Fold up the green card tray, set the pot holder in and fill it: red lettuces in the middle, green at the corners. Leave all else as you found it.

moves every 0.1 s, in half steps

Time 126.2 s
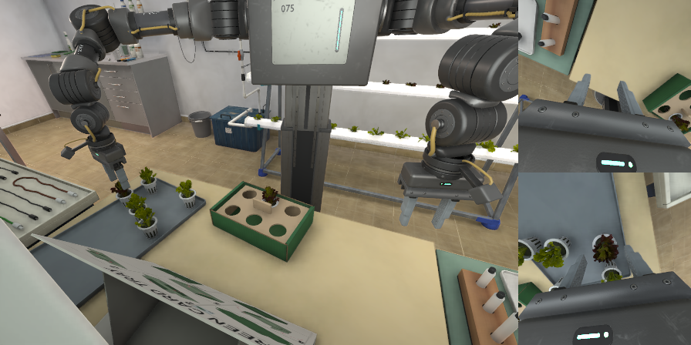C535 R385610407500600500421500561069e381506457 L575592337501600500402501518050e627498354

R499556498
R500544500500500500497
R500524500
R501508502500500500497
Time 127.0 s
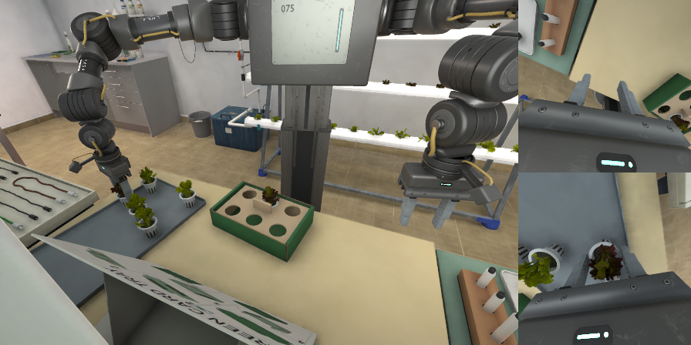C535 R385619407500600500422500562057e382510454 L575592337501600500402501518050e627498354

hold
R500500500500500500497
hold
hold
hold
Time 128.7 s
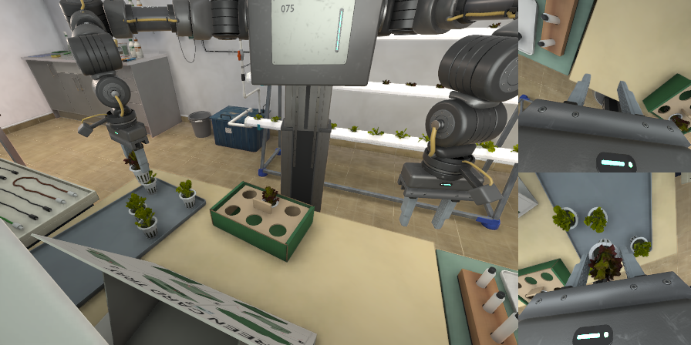C535 R413589397499600500421500561053e383499448 L575592337501600500402501518050e627498354

R602500464500498500500
R603500465e540482406
R603500465499496498500e550478405
R604498465e553484408
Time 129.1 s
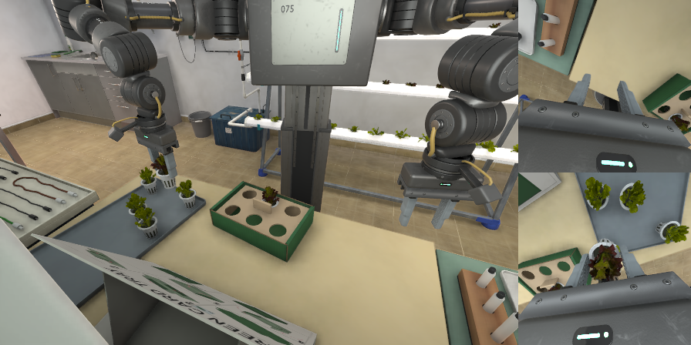C535 R434589390499600500419500559053e392496428 L575592337501600500402501518050e627498354

R603500465e561494409
R604498465500498500500
R604500465
R603500465500498500500
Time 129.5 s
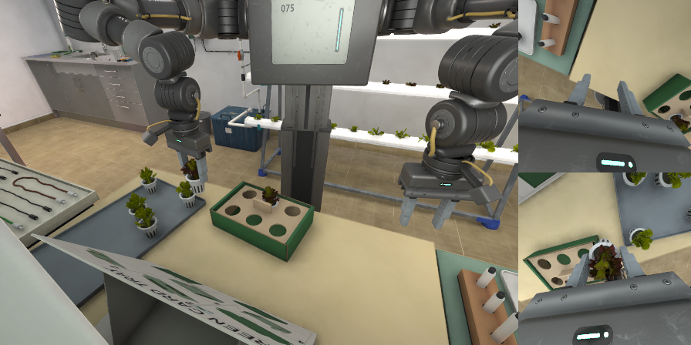C535 R456589382499600500419499558053e405495409 L575592337501600500402501518050e627498354

R603500465499496498500
R603500465
R603500465
R601498466500498500500e597484442
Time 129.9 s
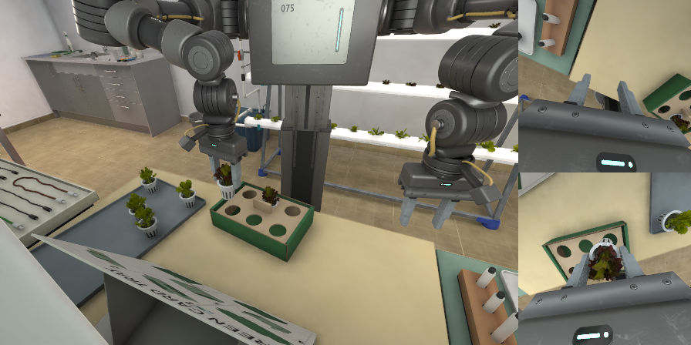C535 R478589375500600500418500557052e423496394 L575592337501600500402501518050e627498354

R585498470e589472454
R566498478500498500497e569480468
R538498487
R517500495
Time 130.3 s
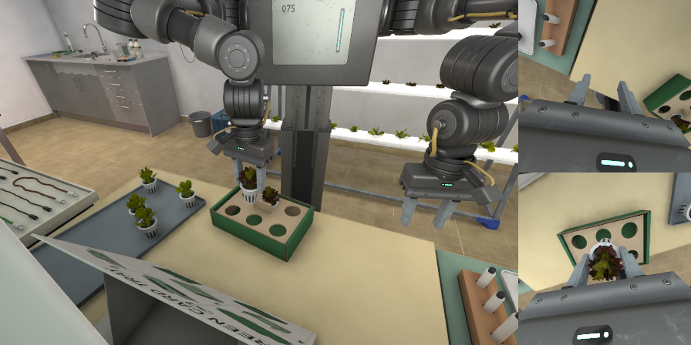C535 R490589371499600500417499556052e438493387 L576592337501600500402501518050e627498354

hold
hold
hold
hold
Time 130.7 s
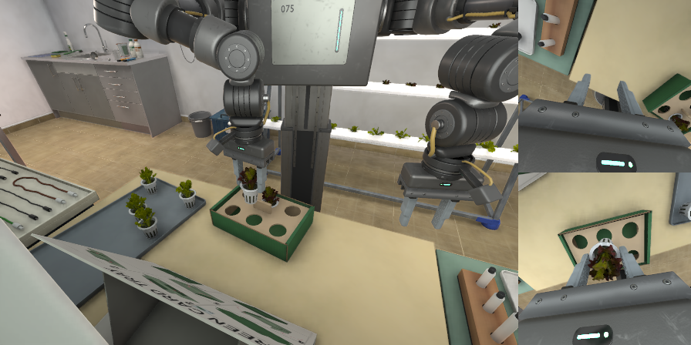C535 R490589371499600500417500556052e438493386 L575592337501600500402501518050e627498354

hold
hold
hold
R501518502
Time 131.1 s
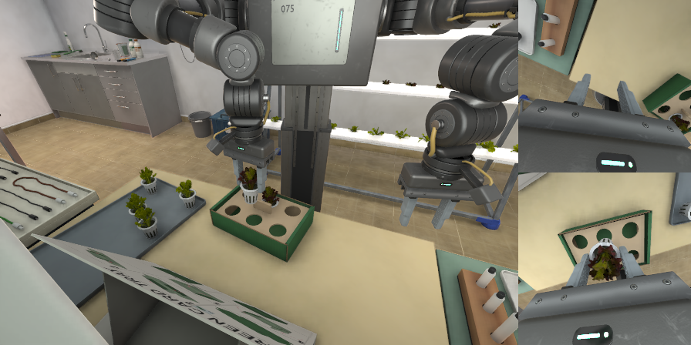C535 R490589371500600500417500556052e438493386 L575592337501600500402501518050e627498354

R503536501
R503554501
R502566499
R500574500
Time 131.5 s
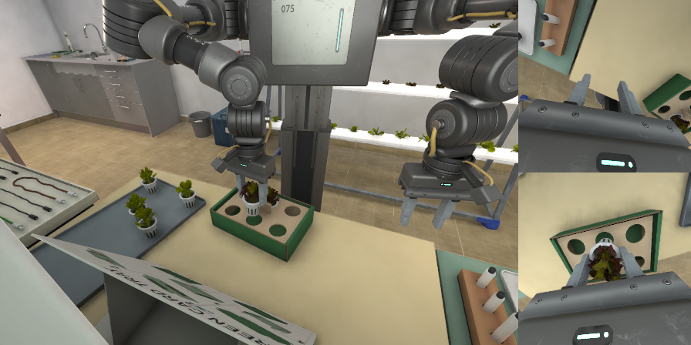C535 R491602371499600500417500556052e440501385 L575592337501600500402501518050e627498354

R500574500499500498500
R498568501
R501560502
R501540502
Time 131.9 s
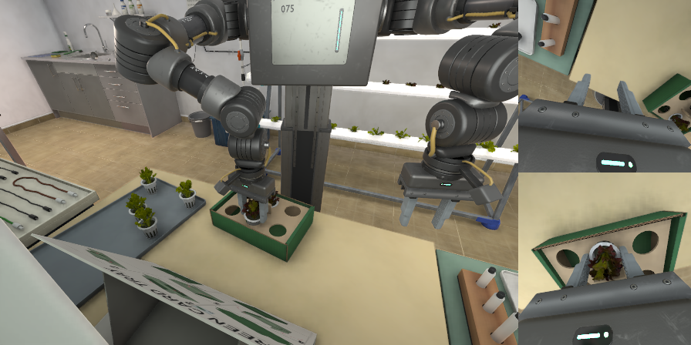C535 R491615371500600500417500556052e441513385 L575592337501600500402501518050e627498354

R500524500500500500509e510514498
hold
R500504500
hold
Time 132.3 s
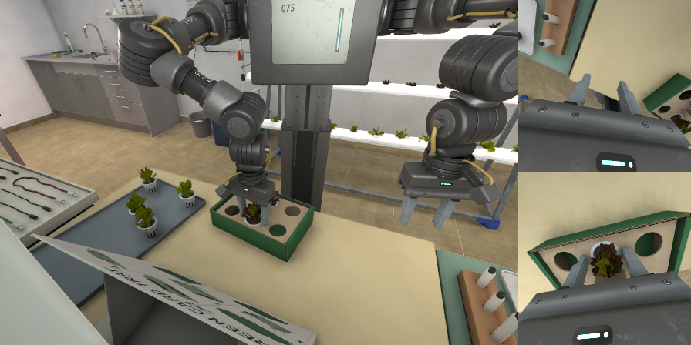C535 R491617371500600500417500556061e442514385 L576592337501600500402501518050e627498354

hold
hold
hold
R498474501
R496444501500500500513
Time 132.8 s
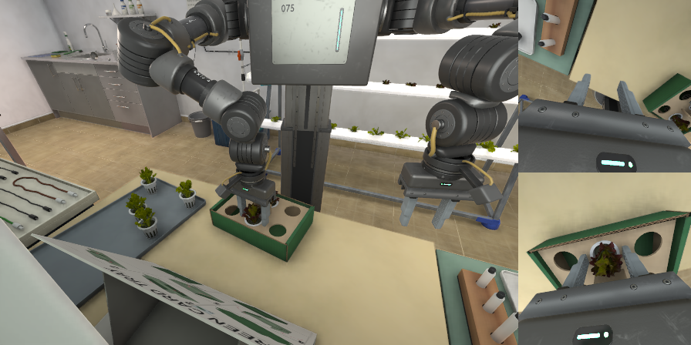C535 R491615371500600500417500556061e441513385 L575592337501600500402501518050e627498354

R487420505
R472420516
R441446530
R413478541500498500500e416470542
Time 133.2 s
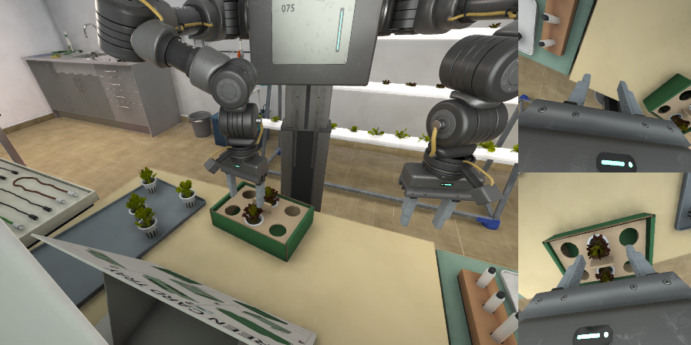C535 R485600374500600500417500556074e433502388 L576592337501600500402501518050e627498354

R395496549
R389498551500498500500
R390500553
R393500551
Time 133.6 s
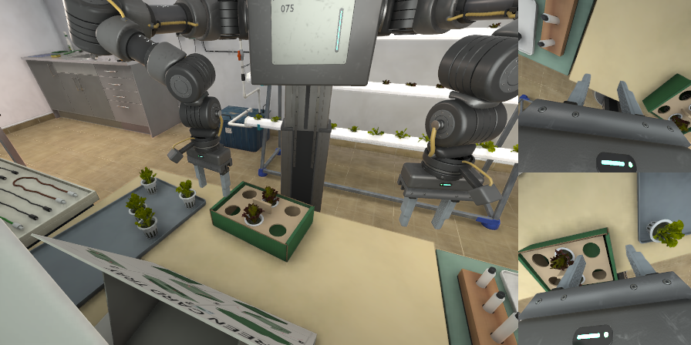C535 R462600384500600499416501555074e412500402 L575592337501600500402501518050e627498354

R393500551503498501500
R396500548e421490592
R408500543500498500500
R430500535
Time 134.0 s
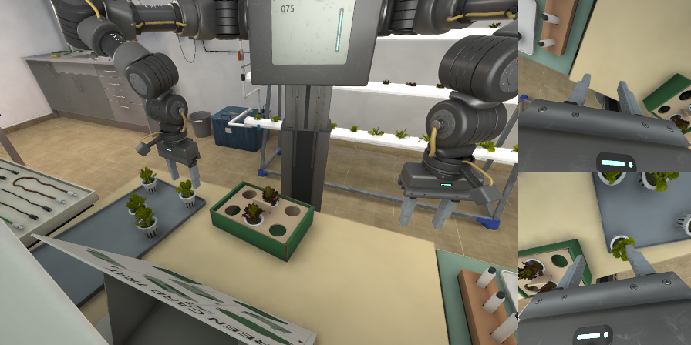C535 R440600394500600500416500554074e396499421 L575592337501600500402501518050e628498354

R459500521
R481500507
hold
hold
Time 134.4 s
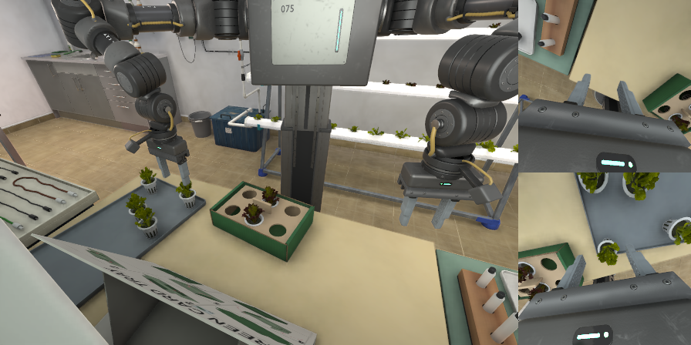C535 R435600397500600500415500553074e392499427 L575592337501600500402501518050e628498354

hold
hold
R505506513500512500500
R512516523500524500497
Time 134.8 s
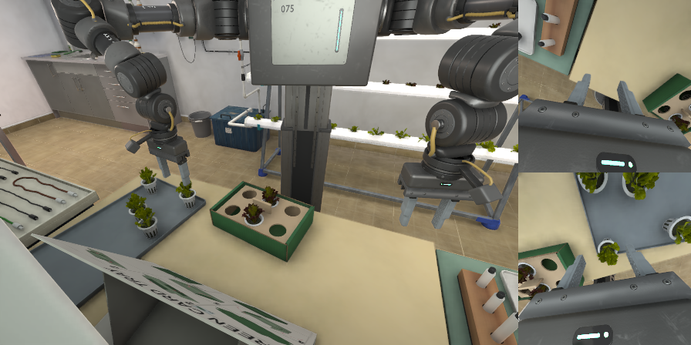C535 R435600398500600500417500556074e392500427 L575592337501600500402501518050e627498354

R516528528500532500500
R515540526500532500500
R509556516500524500497
R502568506500514500500
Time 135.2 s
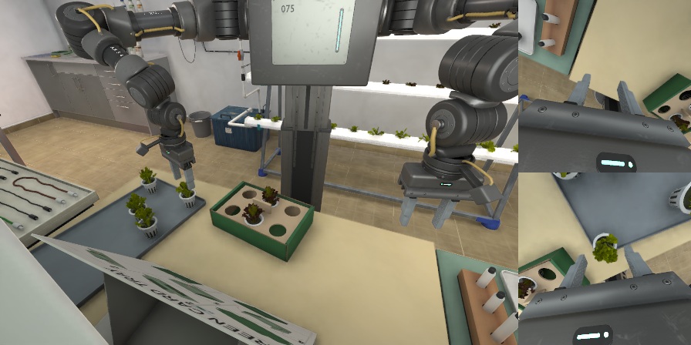C535 R438609403500600500431500572068e392506427 L575592337501600500402501518050e627498354

R501564502500506500497e506552498
R500550500e503542501
R500526500500500500497e503524501
hold
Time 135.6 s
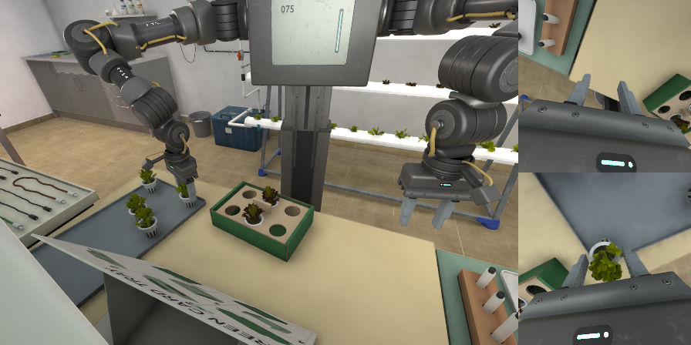C535 R438619403500600500433500574062e393515426 L575592337501600500402501518050e628498354

hold
R500498500500500500497
hold
R500500500500500500497
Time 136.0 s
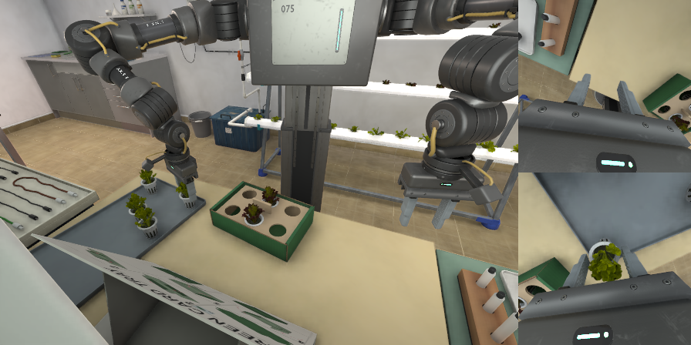C535 R438619403500600500433500574059e393515426 L575592337501600500402501518050e627498354

hold
R500500500500500500497
hold
R500500500500500500497
hold
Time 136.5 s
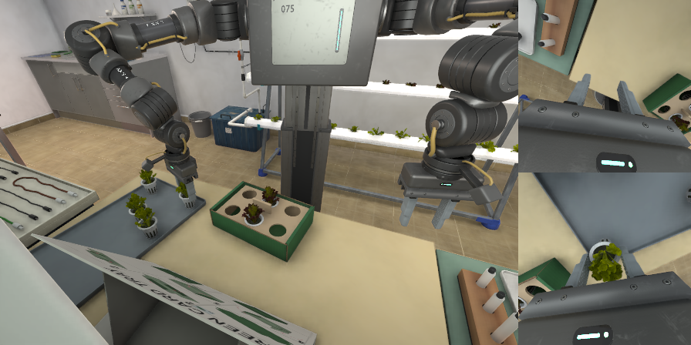C535 R438619403500600500433500574053e393515426 L575592337501600500402501518050e627498354

hold
hold
R500472500
R500442500
R502416499
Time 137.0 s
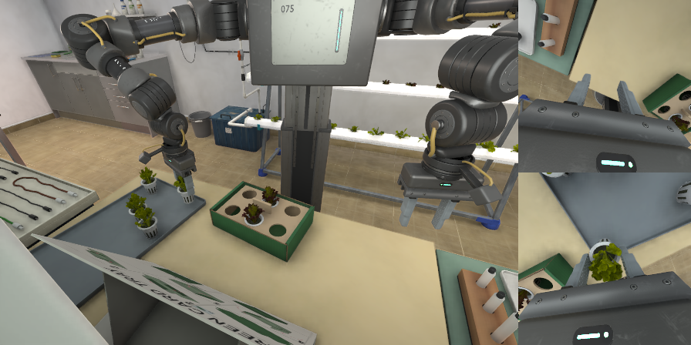C535 R438611403500600500433500574053e392511427 L575592337501600500402501518050e627498354

R503400501
R503392501e493428514
R506398500500498500500e500426506
R527420491500490500500e513442484
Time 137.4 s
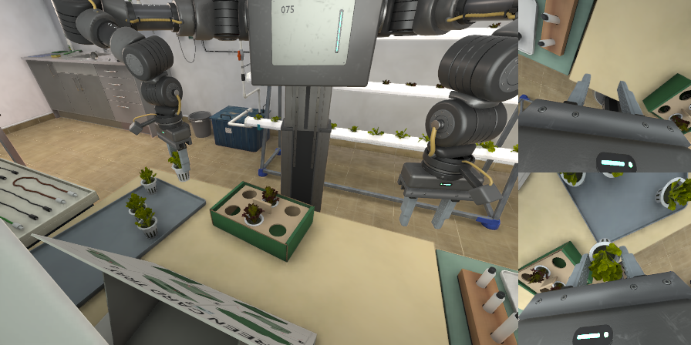C535 R439590403500600499432500573053e391497430 L575591337501600500402501518050e628498354

R552446484500482500500
R578478475503476501500
R597494468503470501500
R605504467500466500500
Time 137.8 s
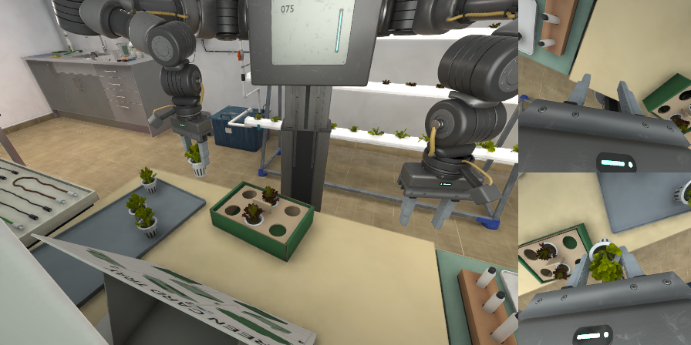C535 R456585397499600500419499559053e401492415 L575592337501600500402501518050e627498354

R608506468499466498500e590498406
R607506470499466498500
R605504471500466500500
R604504469500466500500
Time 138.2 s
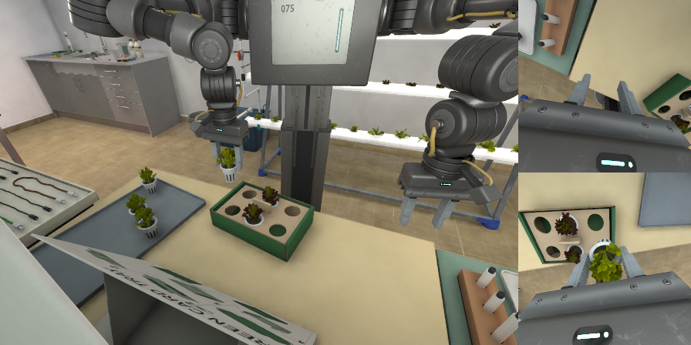C535 R478587391499600500407499537053e421492396 L575592337501600500402501518050e627498354

R603504467500466500500
R605506467500466500500
R606504468499468498500e606502458
R605504471499468498500e603500465
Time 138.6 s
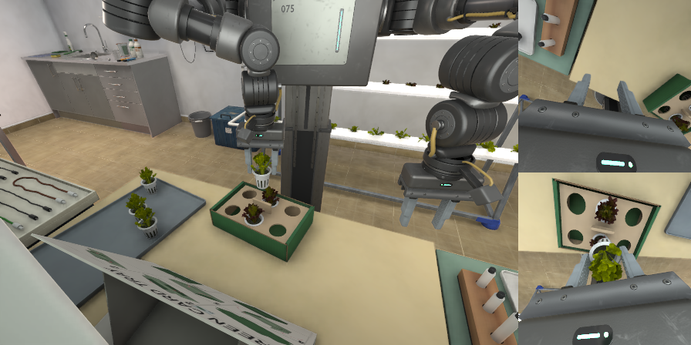C535 R500588384499600500401499514053e443494385 L575592337501600500402501518050e627498354

R600504471499468498500e599502473
R587504474500472500500
R569502479500478500500
R540502488499486498500
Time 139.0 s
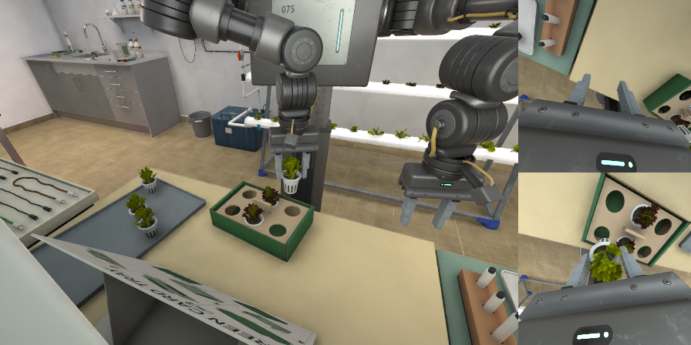C535 R517589379499600501400499495053e462494380 L576592337501600500402501518050e627498354

R517500495499494498500
hold
hold
hold
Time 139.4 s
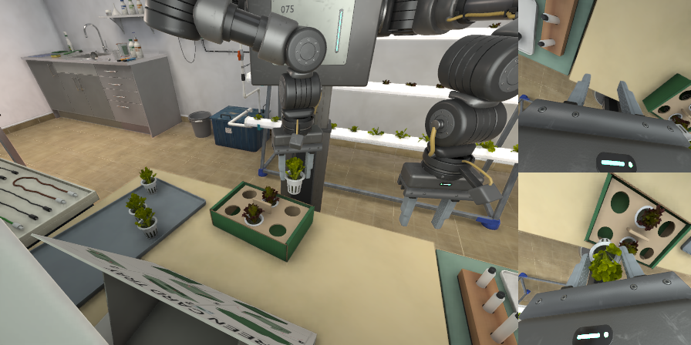C535 R518589378500600500400500493053e463494380 L575592337501600500402501518050e628498354

hold
R497518499498500501500
R495540498
R495558498
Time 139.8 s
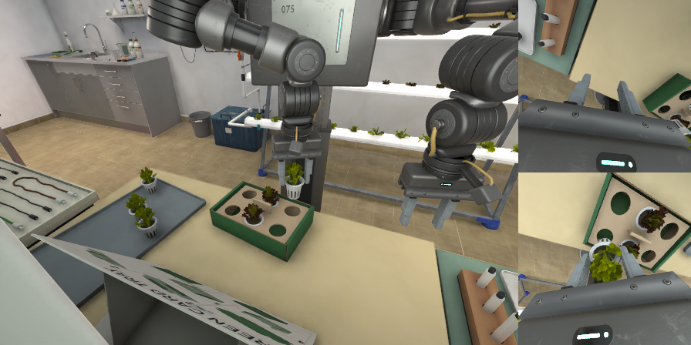C535 R518594378500600500400500493053e464497380 L575592337501600500402501518050e628498354

R497566499
R500572500
R500574500
R500568500
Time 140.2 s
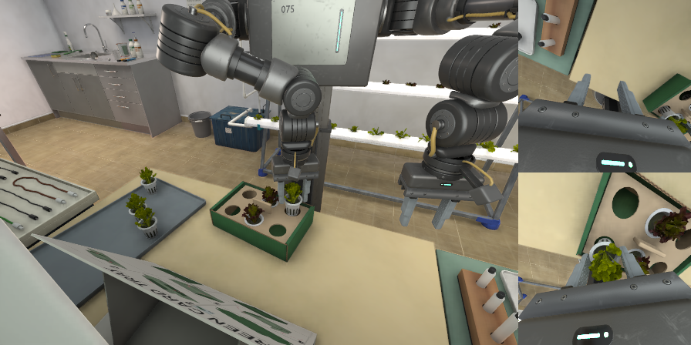C535 R518609378499600500400499493053e465509379 L575592337501600500402501518050e628498354

R500558500
R498540501
R500522500499500498509
R500510500
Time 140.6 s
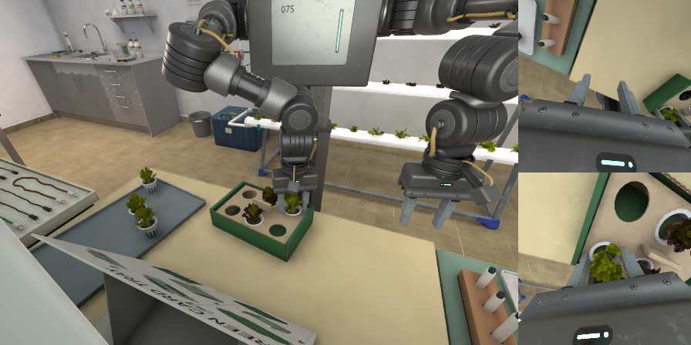C535 R518617378500600500400500493053e466516380 L575592337501600500402501518050e628498354

R500504500
hold
hold
hold
R498474501
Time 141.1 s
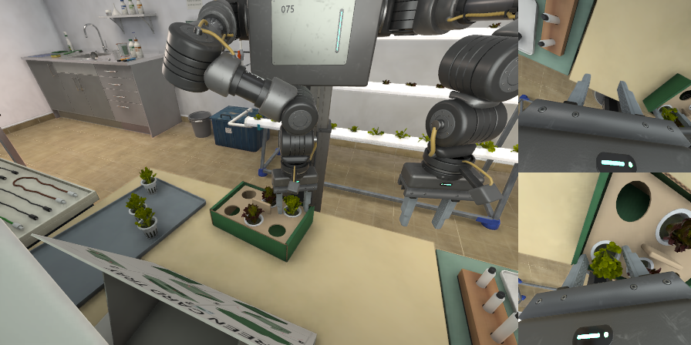C535 R518617378500600500400500493062e466516380 L575592337501600500402501518050e628498354

R496442500500500500512e496450495
R487420499
R469420497500502500500
R431446495500506500500
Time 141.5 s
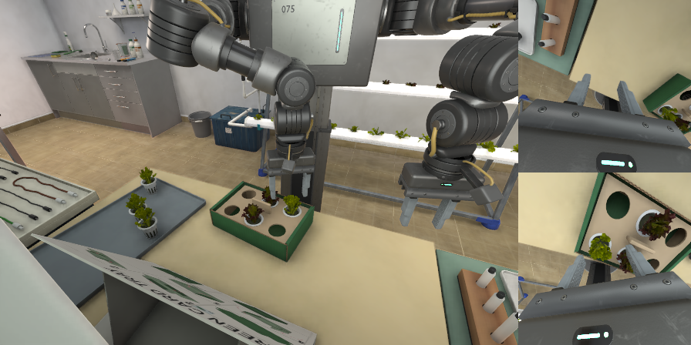C535 R513601377500600499400500494074e461505380 L576592337501600500402501518050e627498354

R399476489500508500500
R383498487500508500500
R376500485500508500500
R377500489500508500500e399486543
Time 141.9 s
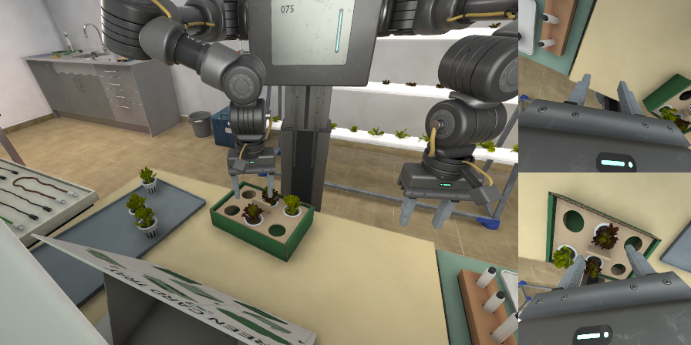C535 R488600375500600499400500500074e439501386 L575592337501600500402501518050e628498354

R379498488500508500500
R383498488500508500500
R381500487501508502500
R378502486501508502500
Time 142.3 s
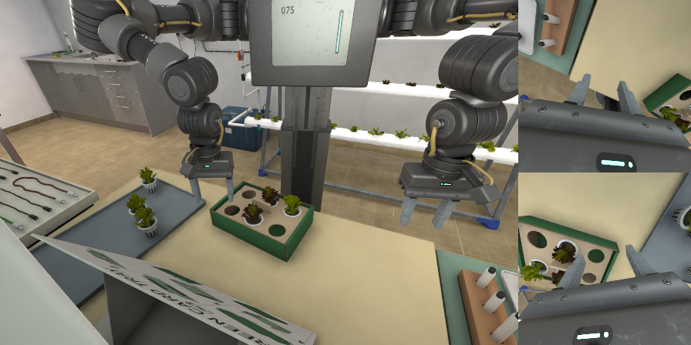C535 R463600372500600499400500506074e420499396 L575592337501600500402501518050e628498354

R376500485500508500500
R378498486500508500500e438488555
R379498488500508500500
R378500486500510500500
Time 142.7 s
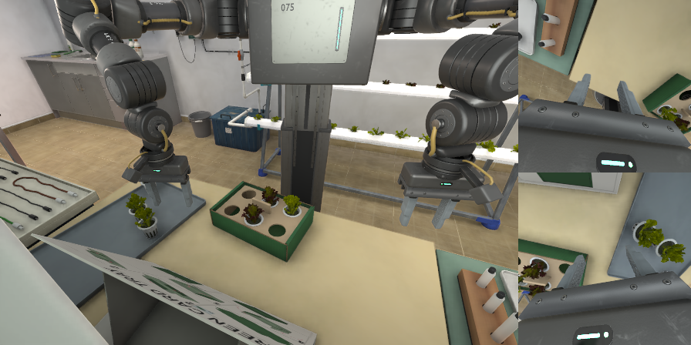C535 R437600369500600500401500512074e406497408 L575592337501600500402501518050e627497354

R383502487500510500500
R398498487
R423498492499504503500
R454500497
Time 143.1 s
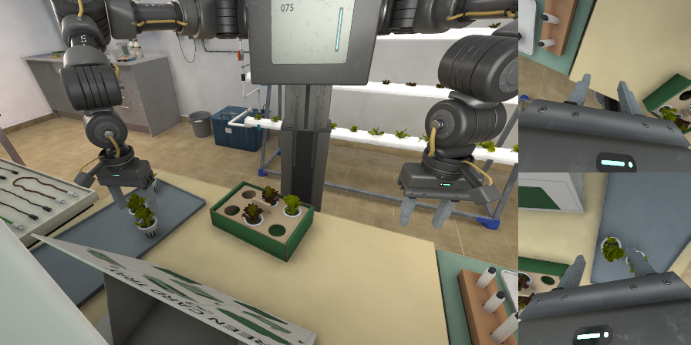C535 R417600367500600499401500516074e399498416 L575592337501600500402501518050e627498354

R480500497
R496500500500502500500
hold
R500500500
hold
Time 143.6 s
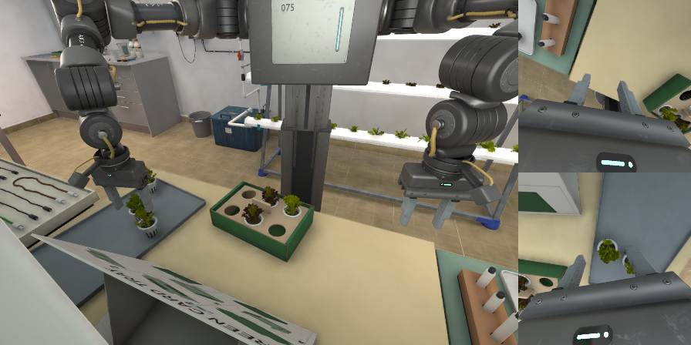C535 R416600367500600499401500517074e399498417 L575592337501600500402501518050e627498354

R501500502500498500500
R501504508500484500500
R502510516500470500500
R503520525501456502500e490514513
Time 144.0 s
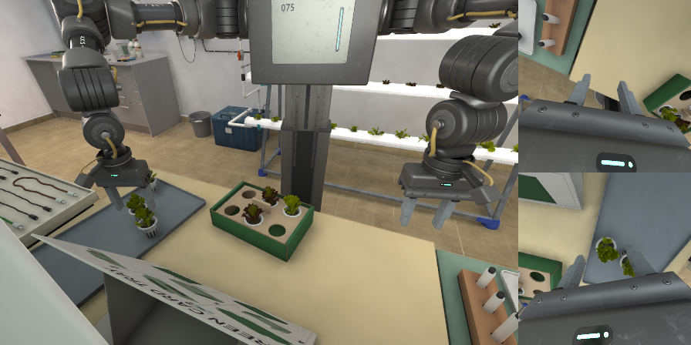C535 R416601369500600499400500502074e398498417 L575592337501600500402501518050e627498354

R502530527501450502497
R502550521500456500500
R499568509500470500500
R500574504500484500500
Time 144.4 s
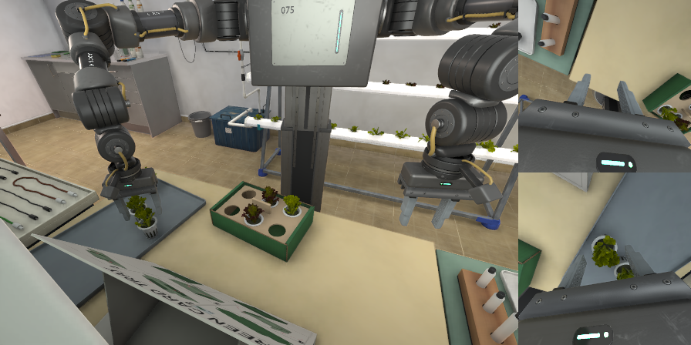C535 R417613373500600500403500475071e398504418 L575591337501600500402501518050e628498354

R500560500500494500497e507550495
R500536500500500500500e503536501
R501512502500502500497e500514504
hold
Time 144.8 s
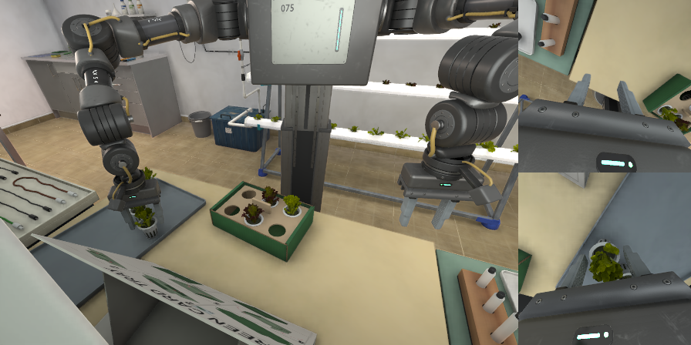C535 R417619373500600500403500474065e399512417 L575592337501600500402501518050e627498354

R500498500500500500497
hold
R500500500500500500497
hold
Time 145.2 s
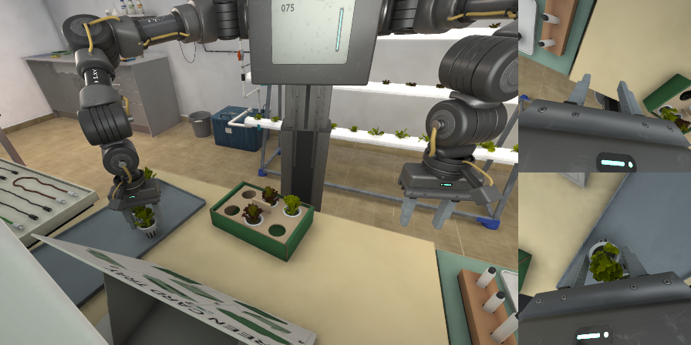C535 R417619373500600500403500474059e399512417 L575592337501600500402501518050e627498354

R500498500500500500497
hold
R502500499500500500497
hold
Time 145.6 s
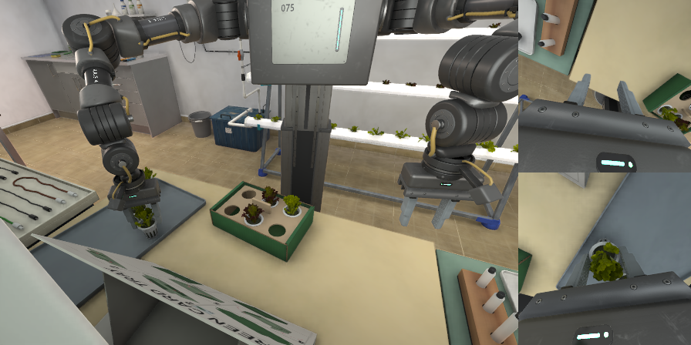C535 R417619373500600500403500474053e399512417 L575592337501600500402501518050e627498354

R500500500500500500497
hold
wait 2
R500472500
R500440500
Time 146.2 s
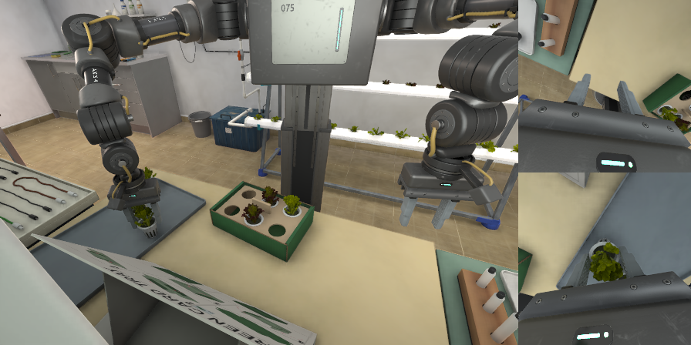C535 R417617373500600500403500474052e398510418 L575592337501600500402501518050e627498354

R502410499
R503394501
R503388501500502500500
R510394498500504500500
